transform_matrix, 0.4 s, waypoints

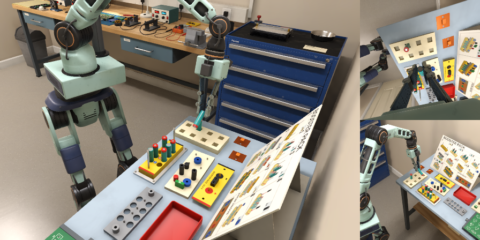R 525 228 992, 8 -23 -97, 95 30 1, 17. Base. Camera 1076 -354 1488, -63 54 -56, 64 77 3
matrix: -0.287 0.954 0.085 0.525 0.927 0.299 -0.227 0.228 -0.242 0.013 -0.970 0.992; gripper: 0.017
base: 0.000 0.000 0.000

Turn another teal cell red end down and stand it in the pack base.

matrix: -0.289 0.955 -0.068 0.514 0.929 0.297 0.220 0.145 0.230 0.001 -0.973 1.022; gripper: 0.009
